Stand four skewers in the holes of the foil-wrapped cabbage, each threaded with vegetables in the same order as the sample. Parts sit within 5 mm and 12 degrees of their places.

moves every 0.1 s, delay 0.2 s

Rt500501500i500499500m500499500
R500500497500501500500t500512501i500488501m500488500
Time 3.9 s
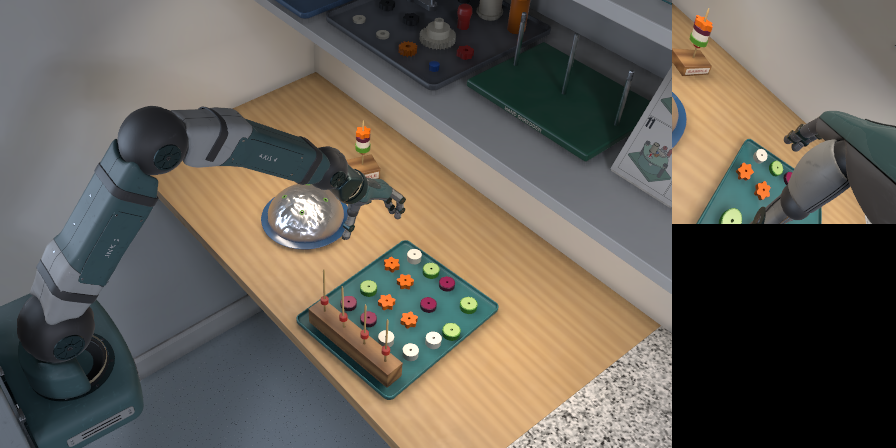C544 R517789544500600500583500556096t515488623i521606624m504606625e435688483

R501499494501502500500t500512501i500486501
R501498487502505501500t500514501i500487500m500488500
R502497480503508502500t500512500i500488500m500488500
R503497474504510502500t500512500i500488500m500488500
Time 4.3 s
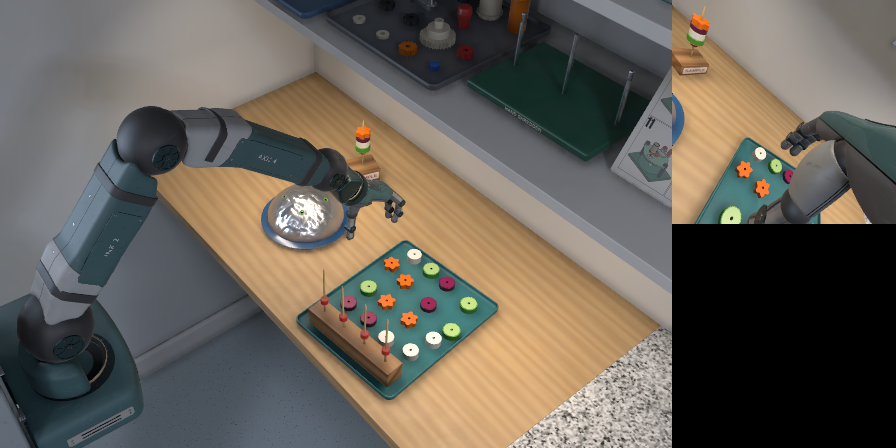C544 R518788542499600502585500553076t515501624i521591625m504594625e434687482

R503497472505511501500t500512500i500488500m500488500
R502497472505511502500t500511500i500488500m500488500
R503497471504511502500t500510500i500488500m500488500
R504497471504511502500t500509500i500495500m500488500
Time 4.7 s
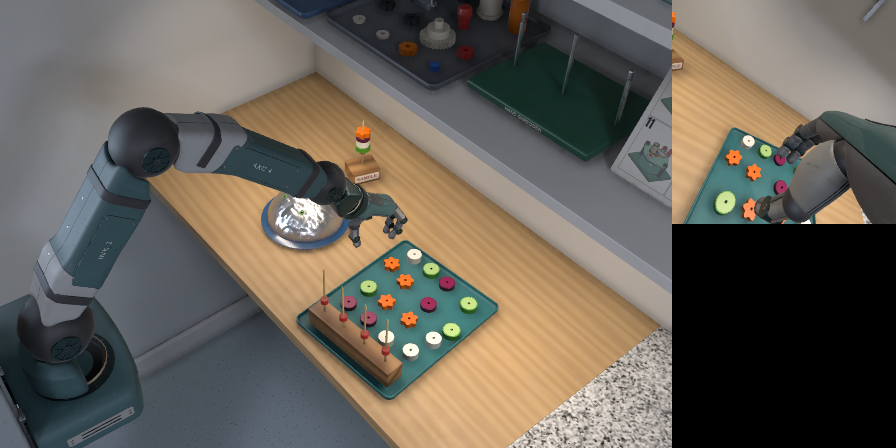C544 R518787531498600509592499539046t515516625i521576625m504578625e432684477

R504497471505511501500t500509500i500495500m500495500
R503498471505512501500t500503500m500496500
R502497471504512501500i500499500m500499500
R503497471504511502500t500505499i500496499m500496499
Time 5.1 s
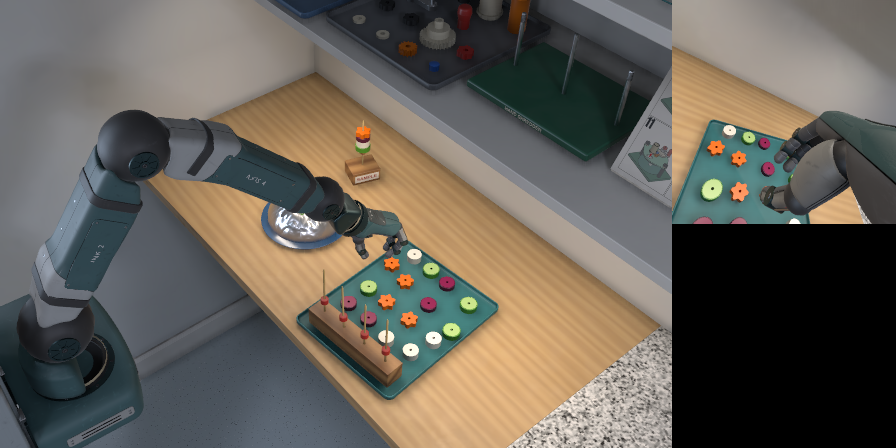C544 R520786520498599516597498523027t515525625i521568626m504568626e430681472

R503498471504511501500t500501500i500499500m500499500
R503499471505512501500t500506499i500496499m500498499
R503499470505512501500t500499500i500501500m500501500
R503499470505512501500t500499500
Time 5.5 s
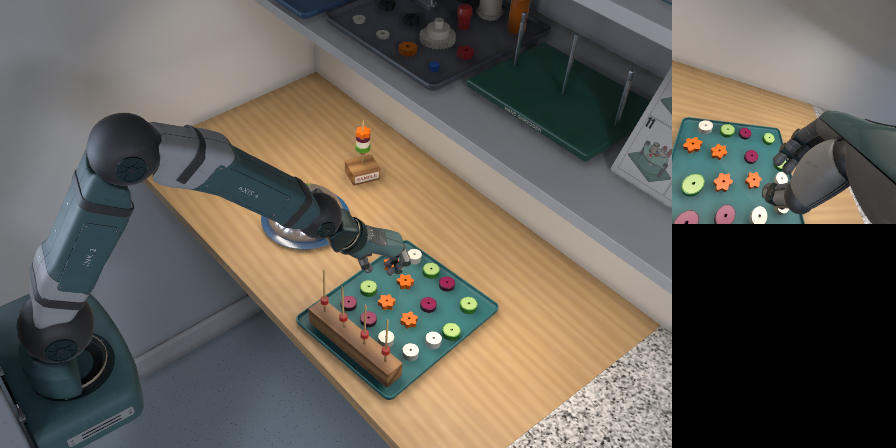C544 R520785508500597523600499506022t515528624i521565625m504566625e428679467

R503499471505511501500
R502499471504511501500
R502499471505512501500
R502500471504511500500
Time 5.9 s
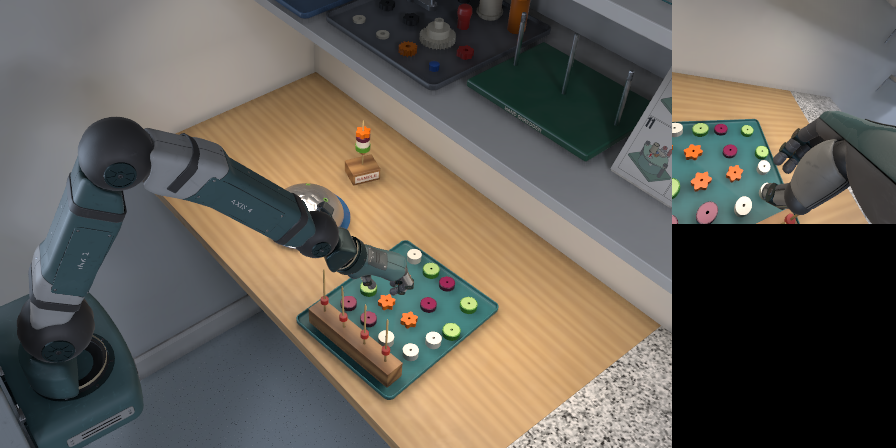C544 R521784497503596529599500489024t515527624i521566625m504567625e426678463

R503500472502508500500
R502500477501506500500
R502500484
R501500490500502500500
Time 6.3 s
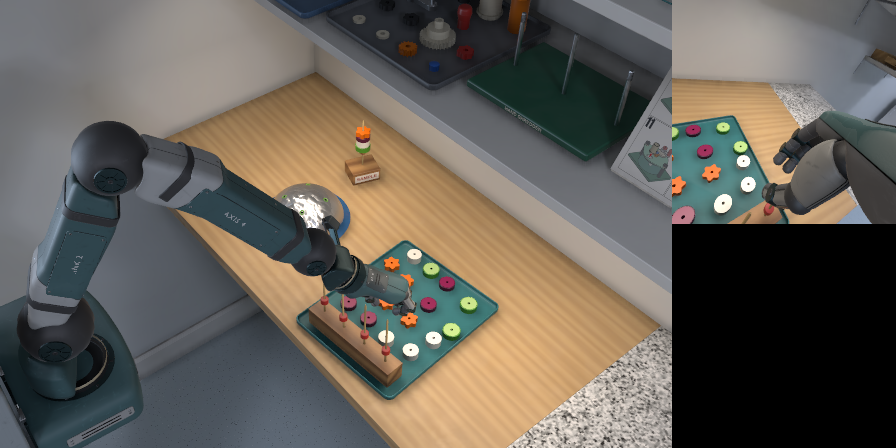C544 R522784486507594533597501476024t515527624i521566625m504567625e425677460

R501501496
hold
hold
R500501499
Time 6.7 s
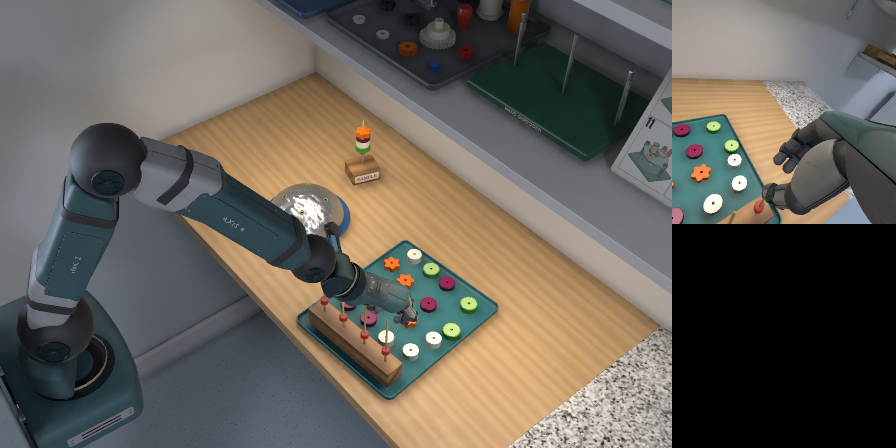C544 R523785484507594533597501474024t515527624i521566625m504567625e425677459

R500509499
R500519500
R500534500
R500546500
R500547499
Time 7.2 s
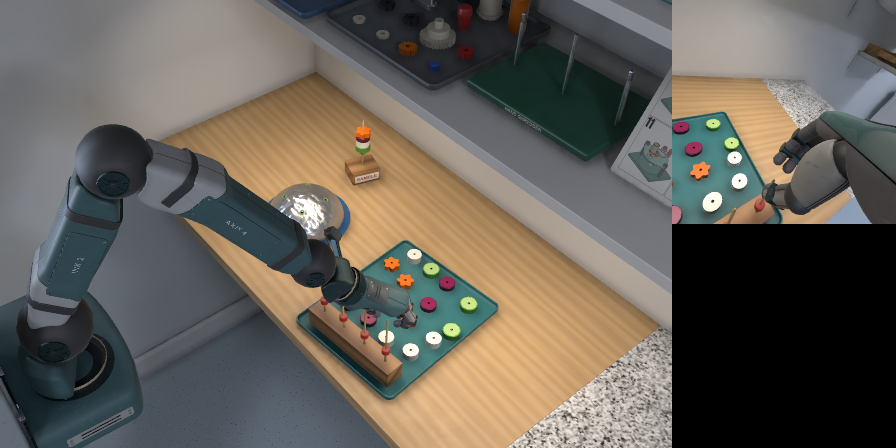C544 R523790484507594533597501474024t515527624i521566625m504567625e430680460

R500539499
R500527499
R500519500
R500510500
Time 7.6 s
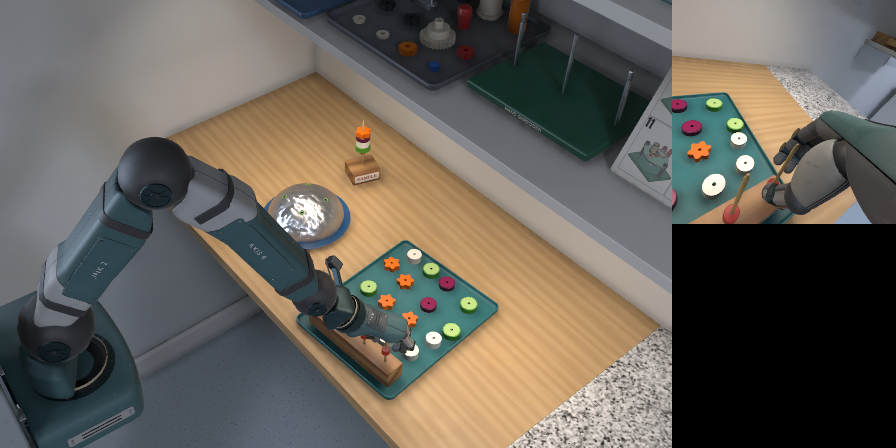C544 R523808484507594533597502474024t515527624i521566625m504567625e442687462

hold
hold
Rt500504500i500496500m500496500
hold
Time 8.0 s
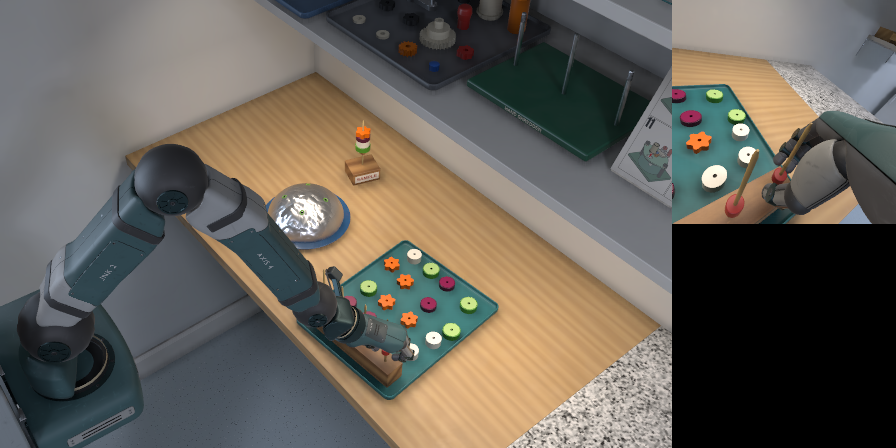C544 R523812484507594533597501474024t515527624i521566625m504567625e444688462

Rt500504500i500496500m500495500
Rt500504500i500496500m500495500
Rt500504500i500496500m500495500
Rt500504500i500496500m500495500
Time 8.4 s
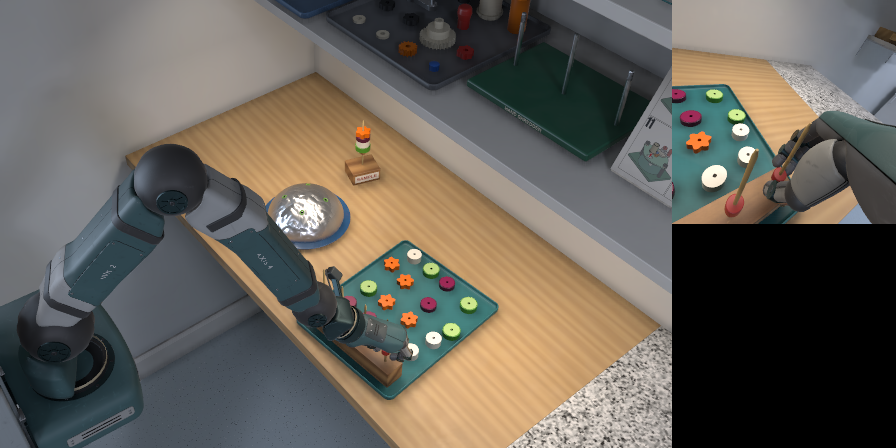C544 R523812484507594533597501474015t515531624i521562625m504562625e444688462

Rt500499500i500496500m500501500
Ri500495500m500501500
Rt500504499i500499499m500498499
Rt501509498i500499499m500496499
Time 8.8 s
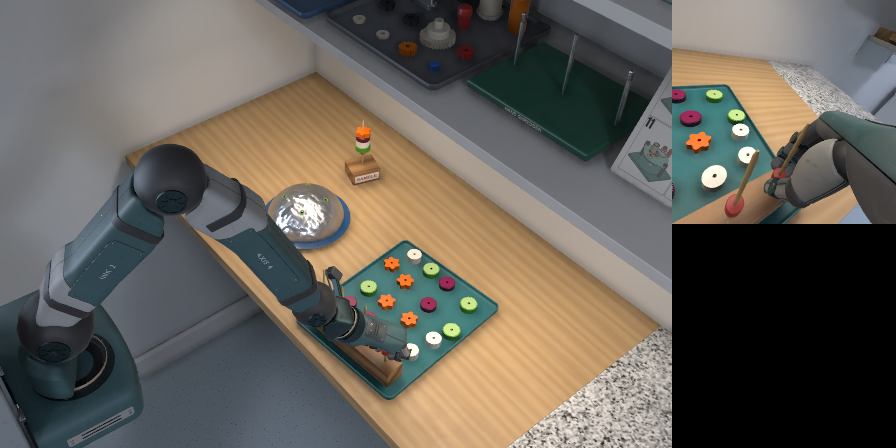C544 R523812483507594533597501474011t515532625i521558625m504560626e444688462

hold
Ri500498499
Rt500507498i500497499m500496498
hold
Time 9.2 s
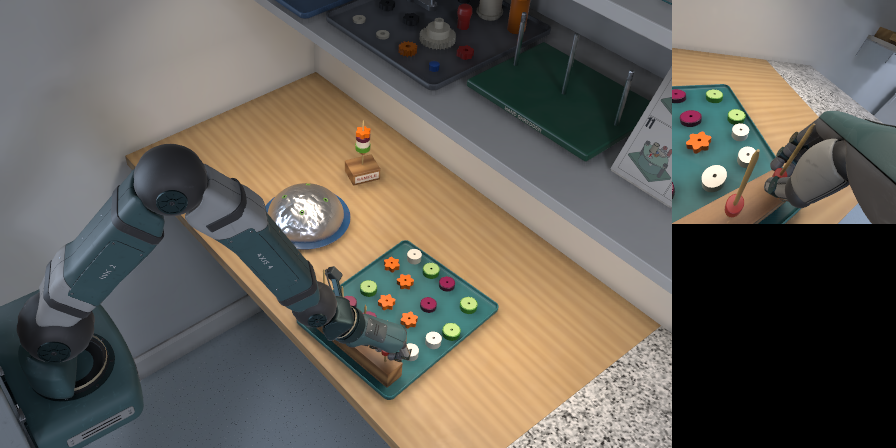C544 R523812483507594533597501474009t516535624i521557625m504559626e444688462

hold
R500492500i499497499m501496499
R500481500t500507498
R500466500m501495498
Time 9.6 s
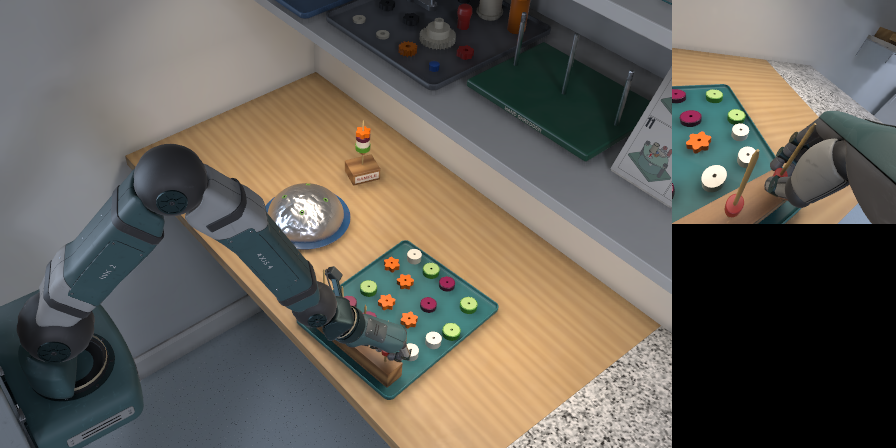C544 R523811483507594533597501474008t516535624i521557625m504559625e443688462

R499454500m500495498
R499449503500499500500
R498451508500498500500
R495461518500496500500t499506498i500498499
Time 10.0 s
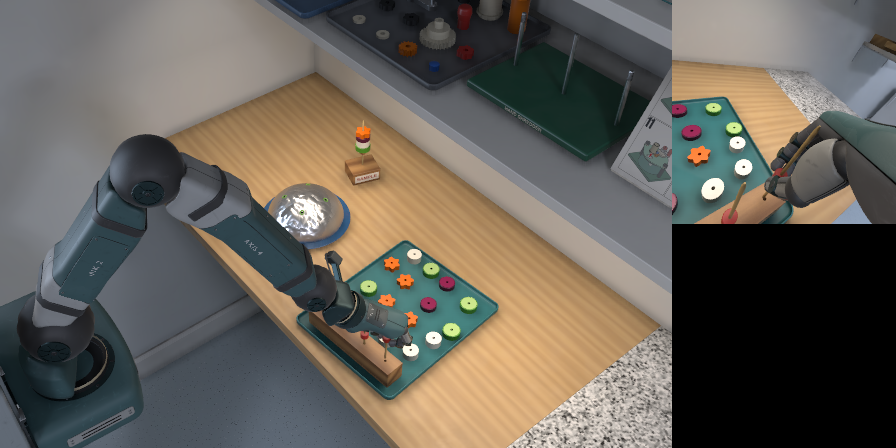C544 R523796483508594533597501474008t516535624i521557625m504559626e431680460

R491474530499493501500
R487487542499490501500
R484496551499488500500
R483501555499487500500t499508498i500497499
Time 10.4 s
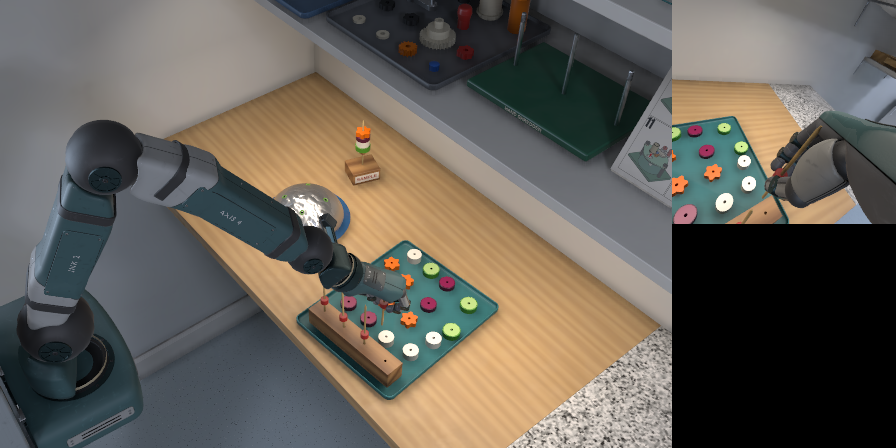C544 R520781492505594533598501482008t516535624i521557624m504559626e422676462

R482502556500487500500t499509498i500496499m501495498
R482503557500487500500t500509497
R482504556500487500500m500494497
R482504556499487500500
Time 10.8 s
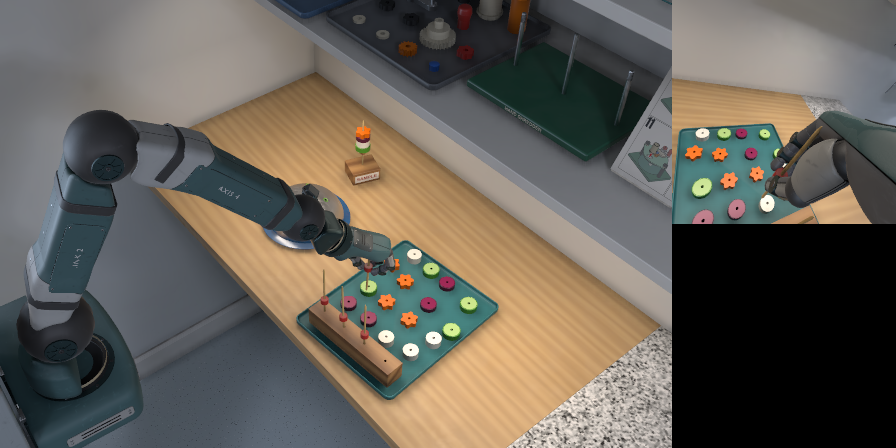C544 R513782514499595532600501500007t516535624i521557625m504559626e422677468

R482504556500488500500
R482504556500488500500
R481503556500488500500
R481503556500488500500
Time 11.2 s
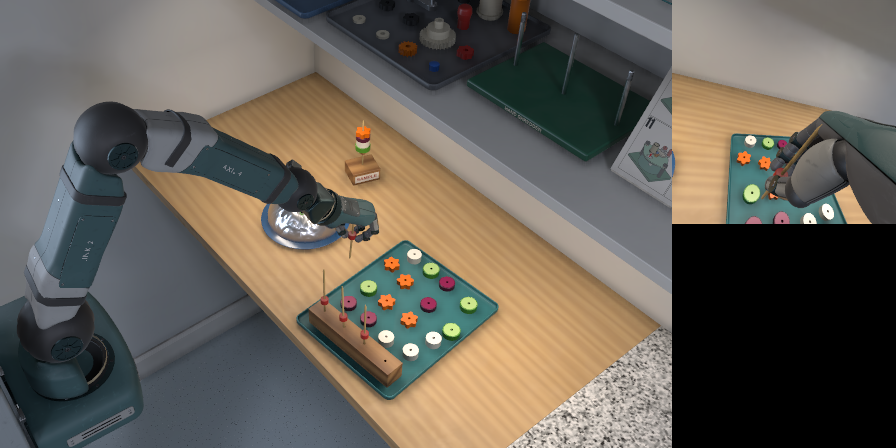C544 R506783537493595530598501519007t516536624i521556625m503559625e424680476

R481504556500489500500
R482504555500489500500
R482503555500489499500
R481503555500490500500
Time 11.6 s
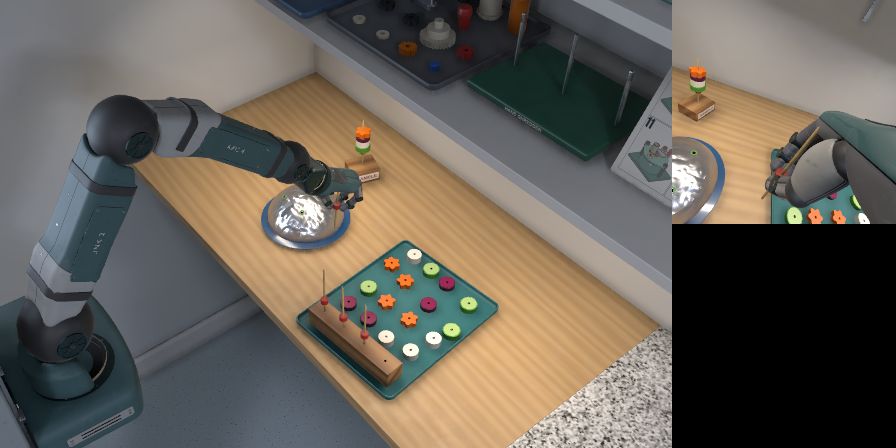C544 R498785560488596527594502535007t516536624i521556625m503559625e426684486

R481503555500490500500t499508498
R481504555500491500500
R482504553500491500500
R483503548500492500500
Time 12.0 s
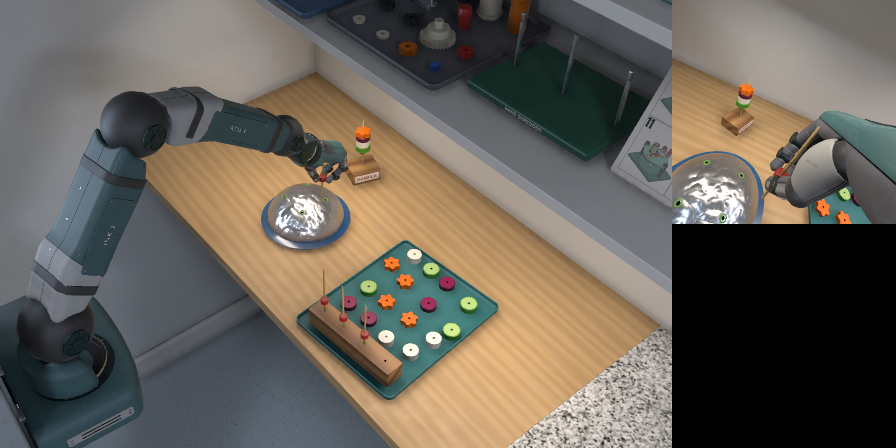C544 R491786582485596523587502548007t516536624i521556625m503559625e427691497

R486503541501494500500
R491506527
R495509513501498500500
R498507504
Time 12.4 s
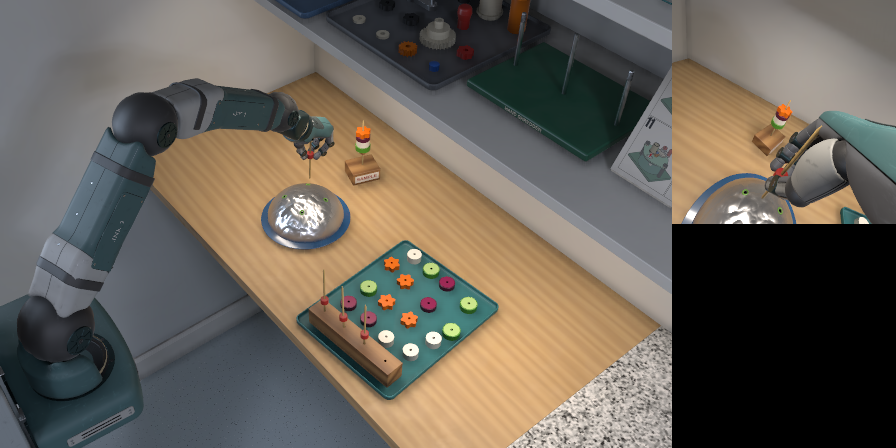C544 R485788601483596521582502557007t516536624i521556625m503559625e427699506

R499503501
hold
hold
hold
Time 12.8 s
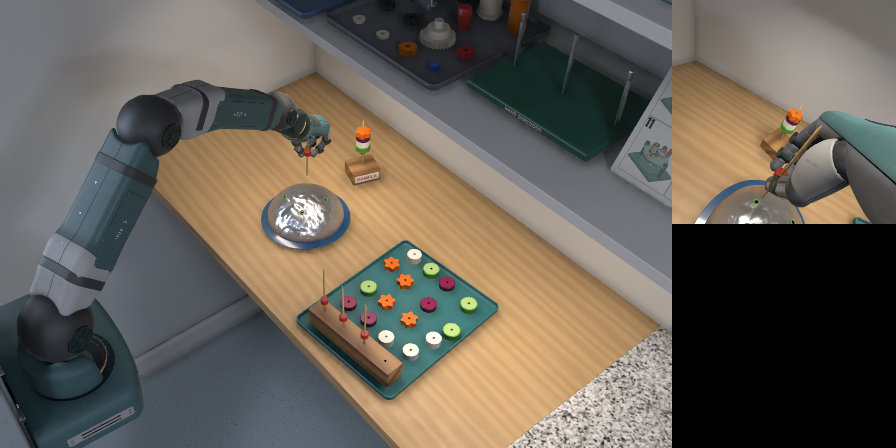C544 R484790603483596522582501558007t516536624i521556625m503559625e428700507

R499507500501498498500
R498513501502496496500t498508497m501493497
R499515501501497496500
R500514501
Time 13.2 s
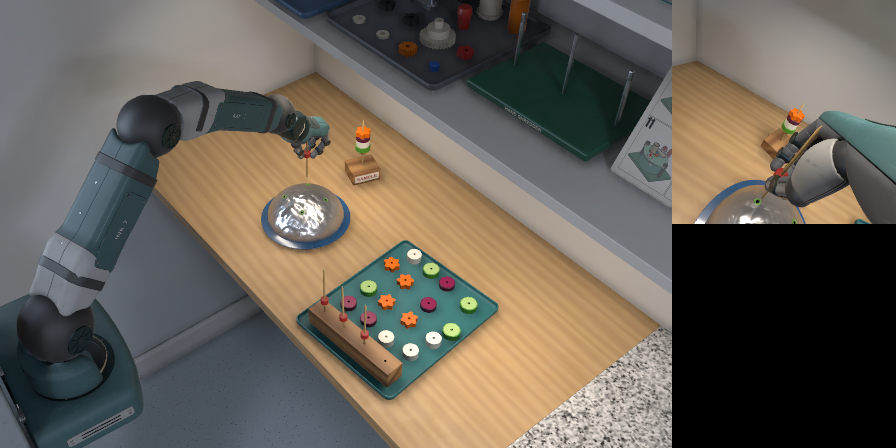C544 R484793603485596522580498560007t516536624i521556625m503559625e428700508

R500513500500500500500
R500513500
R500519500
R500523500
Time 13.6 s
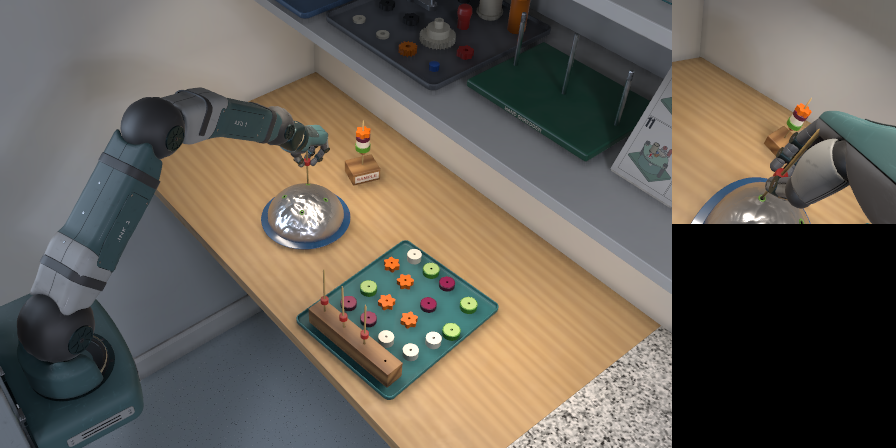C544 R484799604486596523580497561007t515535624i521556624m504559625e429703510

R500519500
R500512499
R500505499
hold
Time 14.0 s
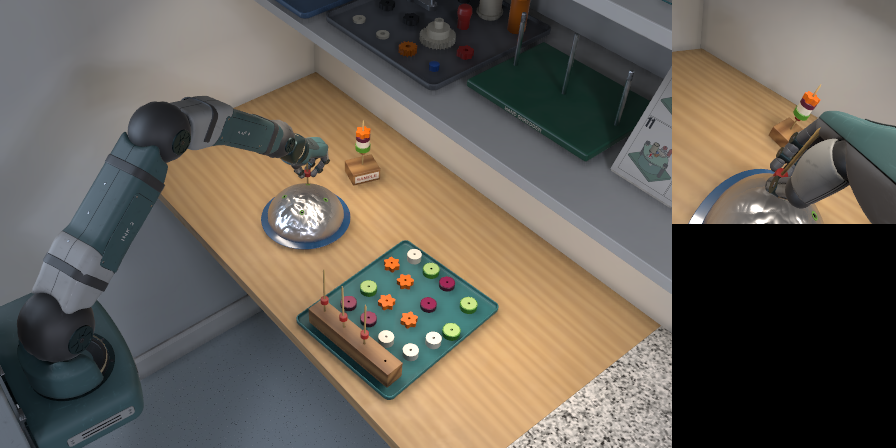C544 R484807604486596523580497561007t515535624i521556624m504559625e430707512

hold
R500502500t499506499i499498500m501495498
Rt500502500i500499500m500498500
Rt500499500i500501500m500501500
Rt500497500i500503500m500503500
Rt500495500i500506500m500505500
